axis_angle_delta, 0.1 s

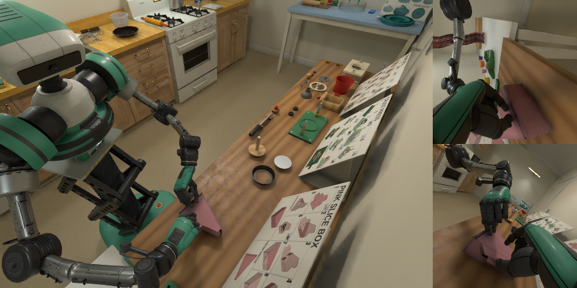R 522 -200 958, 8 43 -90, 18 88 44, 12, tips 17 38 125, 15 87 126, 6 44 75, -10 40 66, -22 39 59. L 505 -101 946, 59 -33 -73, 50 87 1, 0, tips 16 -39 122, 16 -61 124, 6 -44 72, -10 -40 64, -21 -39 58. Base. Camera 701 -445 1658, -20 66 -72, 96 27 -2

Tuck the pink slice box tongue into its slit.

right position: 0.4 1.3 0.2; rotation: -0.98 0.19 0.00 9.0; thumb: 0.0 0.0 0.0; index: 0.0 0.0 0.0; middle: 0.0 0.0 0.0; ring: 0.0 0.0 0.0; little: 0.0 0.0 -0.1
left position: 0.2 0.3 -1.1; rotation: 0.88 0.48 0.02 1.3; thumb: 0.1 -0.8 -0.3; index: 0.2 1.2 -0.4; middle: 0.0 0.0 -0.3; ring: 0.0 0.0 -0.3; little: 0.1 -0.1 -0.3
base: 0.0 0.0 0.0
